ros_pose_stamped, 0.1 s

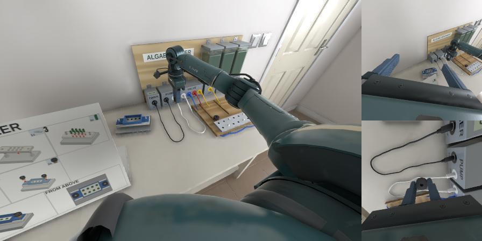R 597 -254 976, 1 -1 -100, 100 -9 1, 28. L 414 173 1360, 82 -46 -35, -56 -79 -26, 110. Base. Head -26 43. Camera 104 -36 1327, 65 -32 -69, -44 -90 0
right_pose: {position: {x: 0.5969, y: -0.2543, z: 0.9757}, orientation: {x: 0.737, y: 0.675, z: 0.000, w: 0.004}}
right_gripper: {position: 0.0283}
left_pose: {position: {x: 0.4135, y: 0.1730, z: 1.3599}, orientation: {x: 0.757, y: -0.320, z: 0.567, w: 0.065}}
left_gripper: {position: 0.1100}
base: {forward: 0.0000, left: 0.0000, turn_left: 0.000}
head: {pan: -0.457, tilt: 0.759}

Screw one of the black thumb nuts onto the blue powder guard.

right_pose: {position: {x: 0.5970, y: -0.2008, z: 0.9755}, orientation: {x: 0.710, y: 0.704, z: 0.002, w: 0.001}}
right_gripper: {position: 0.0237}
left_pose: {position: {x: 0.4134, y: 0.1729, z: 1.3603}, orientation: {x: 0.757, y: -0.320, z: 0.567, w: 0.065}}
base: {forward: 0.0001, left: 0.0001, turn_left: 0.001}
